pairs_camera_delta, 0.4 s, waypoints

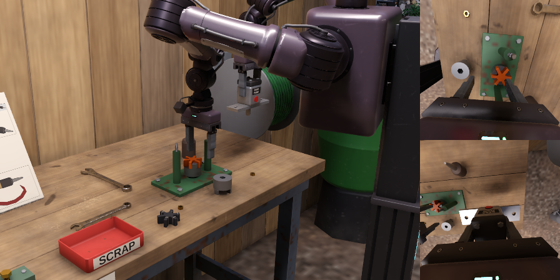R 122 -152 1490, -2 94 33, 68 -23 70, 56. L -27 29 1353, -2 94 33, -73 -24 64, 70. Base. Camera 578, 1 -94 -33

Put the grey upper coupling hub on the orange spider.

R: position x=+0 y=-3 z=-2 grip=-10 | L: position x=+62 y=+32 z=-52 | base forward=+0 left=+0 turn_left=+0.0
